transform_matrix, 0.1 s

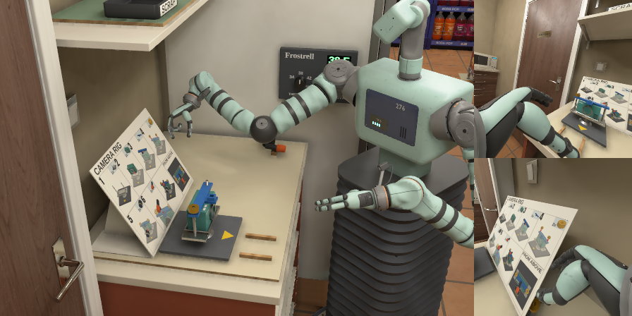R 509 -521 169, 28 55 -79, 91 -42 2, 26, tips 12 13 104, 12 66 105, 5 37 62. L 434 87 183, 26 -86 -45, -95 -16 -25, 81, tips 13 10 103, 18 -89 104, 3 -89 105. Base. Camera 1340 871 952, -54 -70 -48, -79 61 -1
right matrix: 0.321 0.906 0.275 0.509 0.717 -0.423 0.554 -0.521 0.618 0.020 -0.786 0.169; gripper: 0.026; thumb: 0.012 0.013 0.104; index: 0.012 0.066 0.105; middle: 0.005 0.037 0.062
left matrix: -0.141 -0.955 0.262 0.434 -0.492 -0.162 -0.855 0.087 0.859 -0.250 -0.447 0.183; gripper: 0.081; thumb: 0.013 0.010 0.103; index: 0.018 -0.089 0.104; middle: 0.003 -0.089 0.105
base: 0.000 0.000 0.000

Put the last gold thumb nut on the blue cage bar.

right matrix: 0.255 0.939 0.229 0.508 0.718 -0.343 0.606 -0.523 0.648 0.010 -0.761 0.118
left matrix: -0.143 -0.954 0.263 0.434 -0.492 -0.162 -0.855 0.087 0.859 -0.251 -0.447 0.183
